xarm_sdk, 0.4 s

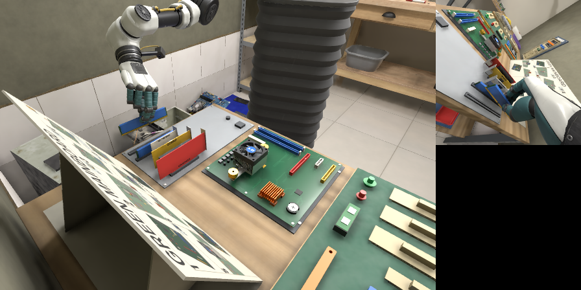R 579 -341 73, 40 0 -92, 48 85 21, 0, tips 16 40 123, 24 55 125, 7 54 125, -10 41 58, -21 40 53. Base. Camera 1068 12 441, -75 -23 -62, -30 95 1
arm.set_servo_cartesian([579.2, -341.3, 72.6, 167.2, 19.7, 146.0])
arm.set_gripper_position(0)
arm.move_thumb(15.6, 40.3, 123.4)
arm.move_index(23.6, 54.6, 125.5)
arm.move_middle(6.5, 54.3, 124.5)
arm.move_ring(-9.5, 40.7, 57.9)
arm.move_little(-21.3, 40.3, 52.6)
base.move(0.0, 0.0, 0.0)

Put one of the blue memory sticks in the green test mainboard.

arm.set_servo_cartesian([580.2, -358.1, 100.1, 168.9, 17.6, 129.0])
arm.move_thumb(25.4, 91.2, 83.5)
arm.move_index(16.5, 25.1, 107.3)
arm.move_middle(3.9, 29.0, 106.4)
arm.move_ring(-10.4, 42.4, 55.9)
arm.move_little(-21.2, 40.8, 52.1)
base.move(0.0, 0.1, 0.0)
